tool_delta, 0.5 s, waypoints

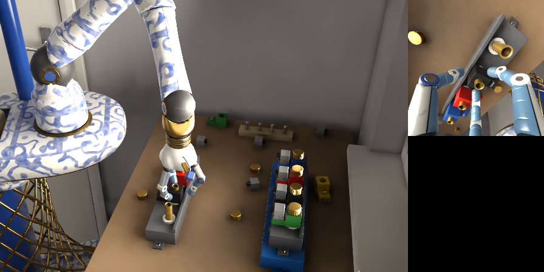R -68 855 977, -4 100 2, -98 -4 17, 50, tips 0 -33 146, 29 16 146, -28 16 146. Base. Camera 1758, 0 58 82, 100 0 0

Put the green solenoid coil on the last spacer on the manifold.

R467498468500500438503t500498500i500500500m498501500 B500500500
